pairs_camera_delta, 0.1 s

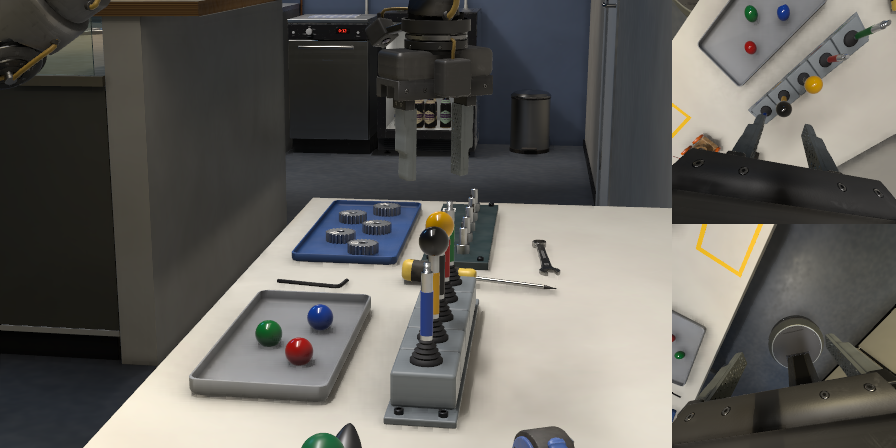R -399 -45 968, 1 97 24, -82 14 -55, 110. L 102 -61 1166, 1 97 24, 90 -11 42, 52. Camera 456, -1 -97 -24

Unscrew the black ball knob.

R: position x=+0 y=+0 z=+1 | L: position x=+4 y=+6 z=-1 rotation rx=-0.4 ry=+6.8 rz=+1.7
